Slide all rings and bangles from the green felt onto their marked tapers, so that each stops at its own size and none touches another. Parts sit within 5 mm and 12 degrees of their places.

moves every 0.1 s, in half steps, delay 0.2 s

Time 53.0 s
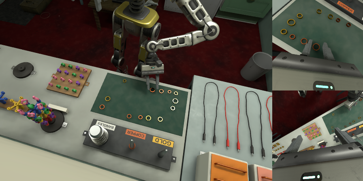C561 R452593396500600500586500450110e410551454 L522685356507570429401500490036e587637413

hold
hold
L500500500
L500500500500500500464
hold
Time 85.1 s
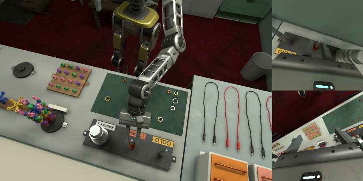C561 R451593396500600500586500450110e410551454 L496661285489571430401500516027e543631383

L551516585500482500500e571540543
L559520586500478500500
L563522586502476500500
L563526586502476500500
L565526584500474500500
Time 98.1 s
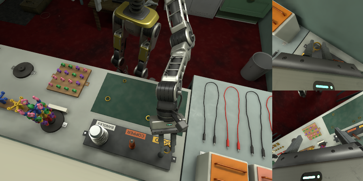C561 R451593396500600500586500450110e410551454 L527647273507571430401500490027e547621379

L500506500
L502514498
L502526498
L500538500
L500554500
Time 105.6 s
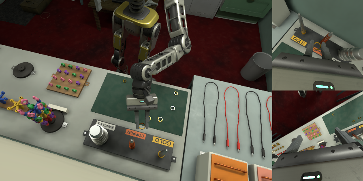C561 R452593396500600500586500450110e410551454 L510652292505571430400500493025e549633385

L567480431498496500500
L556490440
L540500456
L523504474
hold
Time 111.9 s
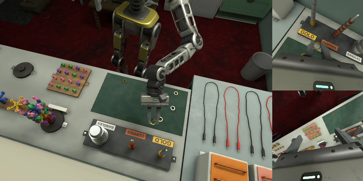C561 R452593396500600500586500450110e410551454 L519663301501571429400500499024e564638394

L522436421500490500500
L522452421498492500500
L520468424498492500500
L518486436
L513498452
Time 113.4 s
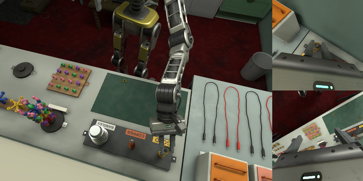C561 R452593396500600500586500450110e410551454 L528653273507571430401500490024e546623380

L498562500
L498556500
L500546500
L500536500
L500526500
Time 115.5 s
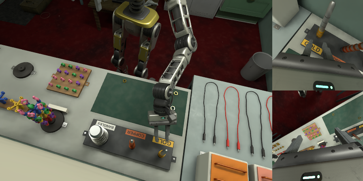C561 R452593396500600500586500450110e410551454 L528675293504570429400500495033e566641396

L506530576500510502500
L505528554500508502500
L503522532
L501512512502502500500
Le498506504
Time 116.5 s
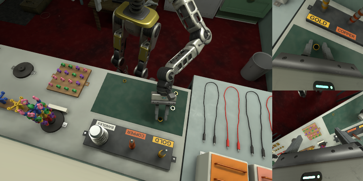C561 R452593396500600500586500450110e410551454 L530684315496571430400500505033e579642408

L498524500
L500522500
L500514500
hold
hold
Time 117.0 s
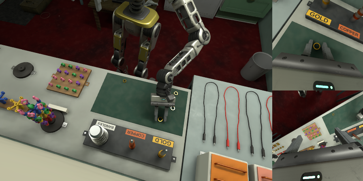C561 R452593396500600500586500450110e410551454 L530688314496571430400500506033e578643408

L500500500500500500467
hold
hold
hold
L502498500
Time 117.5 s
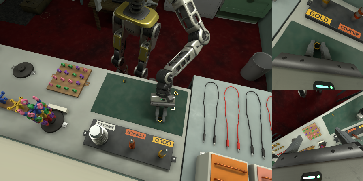C561 R452593396500600500586500450110e410551454 L530689315496571429400500506022e578643408

L502482496
L499460490500498500500
L498436476500496500500
L498420462500496500500
L497416452500494500500
L496418444500492500500
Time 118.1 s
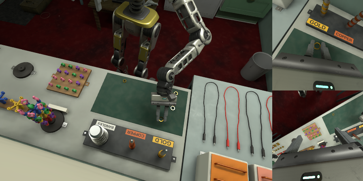C561 R452593396500600500586500450110e410551454 L529676310498571429400500503022e577639403

L496422438500492500500e451484453
L495424434500492500500
L495430428498490500500
L496436424498490500500
L496452422500490500500
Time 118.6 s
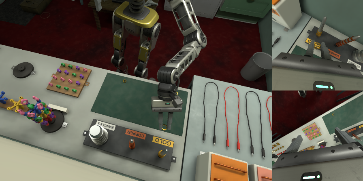C561 R452593396500600500586500450110e410551454 L528655292503571430400500495022e564633390

L496470424500492498500
L496488438
L497500454
L498504476
L499502492498500500500
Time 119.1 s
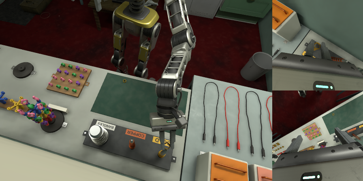C561 R452593396500600500586500450110e410551454 L527647274507571430401500490022e547622379

hold
hold
L502508500
L502516500
L502530500
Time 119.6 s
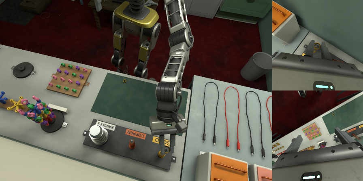C561 R452593396500600500586500450110e410551454 L527648273507571430401500490022e546621379

L500544500
L500556500
L500562500
L500556500
L498546500
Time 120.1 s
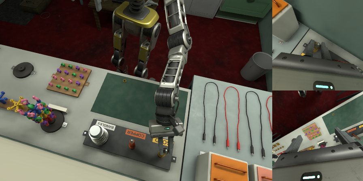C561 R452593396500600500586500450110e410551454 L528661273507571430401500490022e545625381

L500532500
L500518500
L500508500
hold
hold
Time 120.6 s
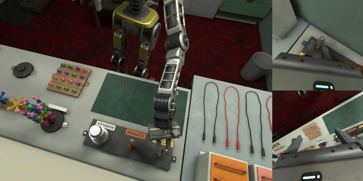C561 R452593396500600500586500450110e410551454 L527668273507571430401500490022e543627381

L500500500500500500510
L500500500500500500508
hold
hold
L500500504
L500500520
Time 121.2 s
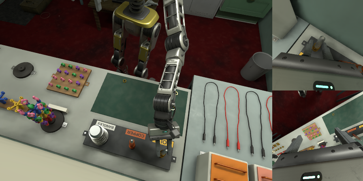C561 R452593396500600500586500450110e410551454 L527668273507571430401500490030e543627381

L500502542
L511506567500496500500
L521512584500494500500
L529516592500494500500e582538556
L536520593500492500500
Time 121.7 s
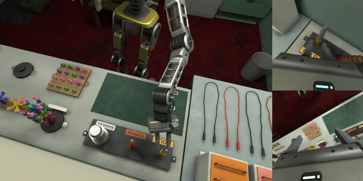C561 R452593396500600500586500450110e410551454 L529669284509570430401500488030e558636389

L538522593502490500500
L540524592502492500500
L541526590500492500500
L541528588500490500500e564494556
L538530581502490500500e554492553
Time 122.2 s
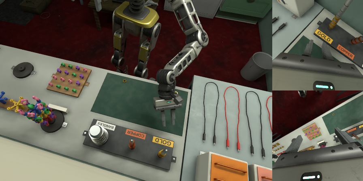C561 R452593396500600500586500450110e410551454 L538675310513570430402500481030e579639405

L533530569502492500500e543490546
L525530550e530494535
L517526532500496500500
L508516515
hold
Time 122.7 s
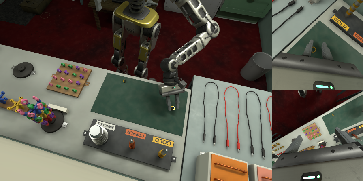C561 R452593396500600500586500450110e410551454 L547683328518571431403500475030e589637416

hold
L500514500
L500524500
L500522500
L500516500
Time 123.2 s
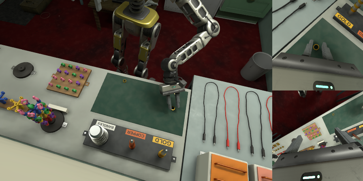C561 R452593396500600500586500450110e410551454 L547686329518571432403500474030e589639417

hold
L500504500
L500502500500500500470
hold
hold
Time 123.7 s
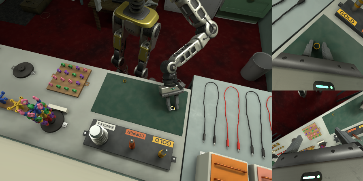C561 R452593396500600500586500450110e410551454 L547689329518571432403500474028e588640417

hold
L500496500
L499480494
L494458482500502500500
L486440465500504500500
L481428448500506500500
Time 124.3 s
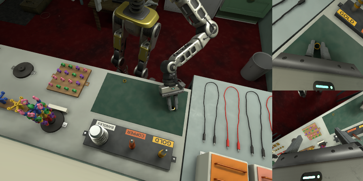C561 R452593396500600500586500450110e410551454 L547686328518571432403500474021e589638415

L477426436500506500500
L477430430500506500500
L472434426500508502500
L472436422500508500500
L472438420498508500500e438496446
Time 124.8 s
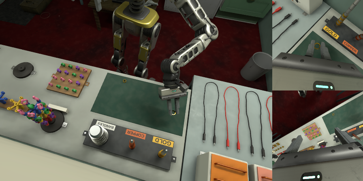C561 R452593396500600500586500450110e410551454 L542667312515571431402500480021e580635402

L470442419498508500500
L469448417498508500500
L469452415498506500500
L469464417498506500500
L472478422500506500500
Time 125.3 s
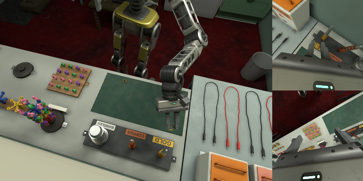C561 R452593396500600500586500450110e410551454 L533651290509571430401500487021e562630387

L478492440
L484502457498500500500
L494506477
hold
hold
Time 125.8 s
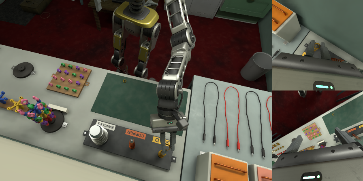C561 R452593396500600500586500450110e410551454 L527647273507571430401500490021e546621379

hold
L500506500
L502514500
L502526500
L500536500
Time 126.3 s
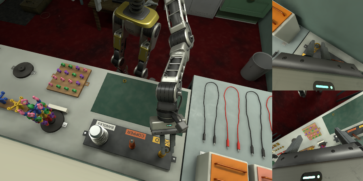C561 R452593396500600500586500450110e410551454 L527648273507571430401500490021e546622379

L498544500
L500548500
L502546500
L500536500
L498524500
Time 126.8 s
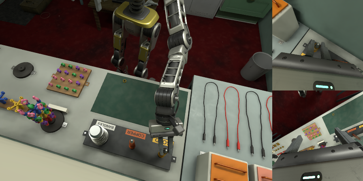C561 R452593396500600500586500450110e410551454 L528660273507571430401500490021e545625380

L500514500
L500508500
hold
L500500500
hold
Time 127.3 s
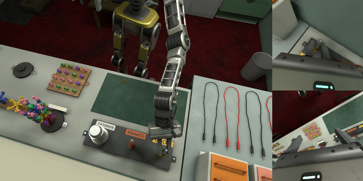C561 R452593396500600500586500450110e410551454 L527664273507571430401500490021e544626381

L500500500500500500510
L500500500500500500508
hold
hold
L500500504
L500500520
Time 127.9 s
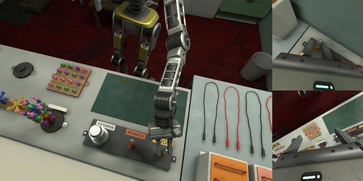C561 R452593396500600500586500450110e410551454 L527664273507571430401500490029e544626381

L502502542
L511506569500494500500
L519510587500490500500
L526514594500486500500e573536551
L532518595500484500500e568528553
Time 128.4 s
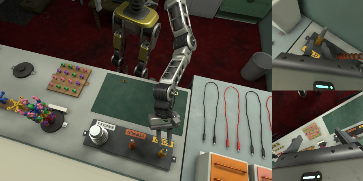C561 R452593396500600500586500450110e410551454 L529666287510570430401500486029e559635389

L536520595502484500500e566518552
L538520595502484500500e563510550
L538520593500484500500e561506550
L538520593500482500500
L538522593502482500500
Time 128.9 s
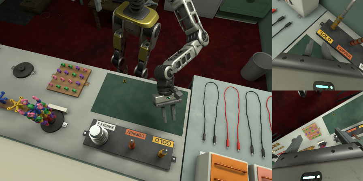C561 R452593396500600500586500450110e410551454 L539670313520570432404500472029e577639403

L540524592502484500500
L540526592500484500500e546490554
L539528591500482500500
L537530585500484500500
L532532573500486500500
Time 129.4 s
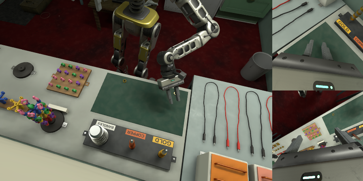C561 R452593396500600500586500450110e410551454 L549677339530571436410500457029e590637417

L523530552502490500500
L515526533502494500500
L506516516
hold
hold
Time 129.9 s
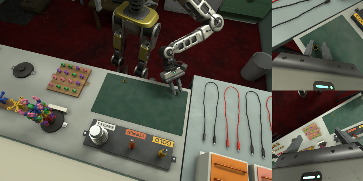C561 R452593396500600500586500450110e410551454 L554684351535571438413500451029e595636425

hold
L502512500
L502524500
L500522500
L500516500
hold
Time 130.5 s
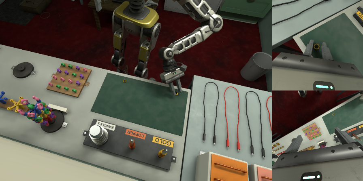C561 R452593396500600500586500450110e410551454 L555687351535571439413500451029e594637425

L500504500
hold
L500500500500498500471
hold
L500500500500500500500
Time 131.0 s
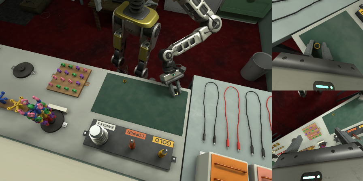C561 R452593396500600500586500450110e410551454 L555689351535571439413500450021e594638425

hold
L497488492500502500500
L494468482500504500500
L486450461500506500500
L478440438500510500500e486496459
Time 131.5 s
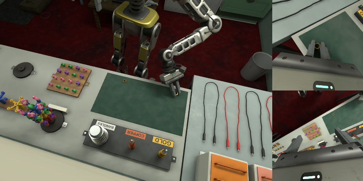C561 R452593396500600500586500450110e410551454 L554685350534571438413500451019e594636424

L474438422500512500500e477498452
L471440414500514500500e470496447
L469442411498516500500e464496445
L467446409498516500500e460498446
L466448407500518500500e454498446
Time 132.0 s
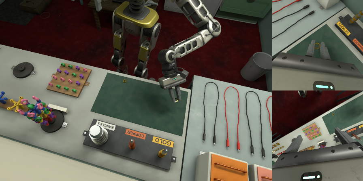C561 R452593396500600500586500450110e410551454 L547669329527571435408500462019e587635410

L466450407500518500500
L466452405498516500500
L466454405498516500500
L464458403498518502500
L466460403498518502500
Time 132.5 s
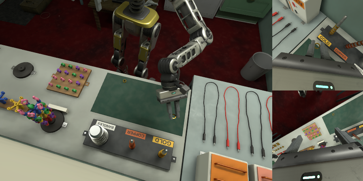C561 R452593396500600500586500450110e410551454 L538656303517571432403501476019e572633395

L466466405500516500500
L467472409500512500500
L470484423498508500500
L478498442
L488504465
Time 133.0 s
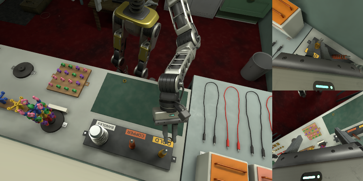C561 R451593396500600500586500450110e410551454 L529647278507571430401500489019e552624381

L495504486
L500504498
hold
hold
L500508500
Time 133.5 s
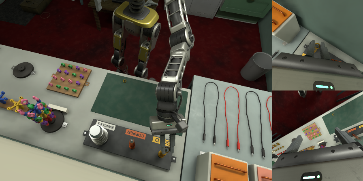C561 R452593396500600500586500450110e410551454 L527647273507571429401500489019e547621379

L500516500
L500528500
L500540500
L500544500
L502540500
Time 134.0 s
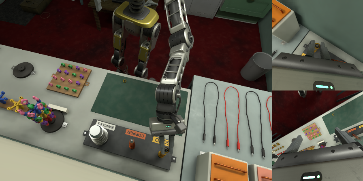C561 R452593396500600500586500450110e410551454 L527653273507571430401500489019e546623380

L502530500
L500518500
L500510500
hold
hold
